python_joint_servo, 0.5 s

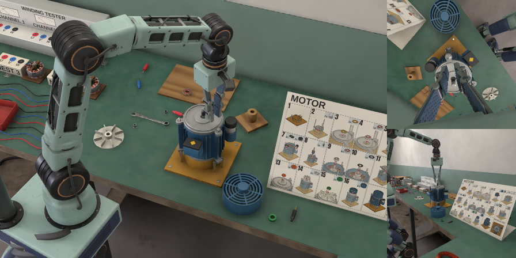R joints 26 12 -4 98 1 71 78, 419 -216 249, 0 1 -100, -95 32 1, 17. Torso joints 295. Camera -557 -752 1358, 58 36 -73, 51 -86 -2
arm.servo_j([0.450, 0.203, -0.073, 1.714, 0.025, 1.233, 1.368])
arm.gripper.move(0.017)
torso.move(0.295)

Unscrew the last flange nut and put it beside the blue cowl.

arm.servo_j([0.526, 0.252, -0.019, 1.775, 0.006, 1.113, 1.402])
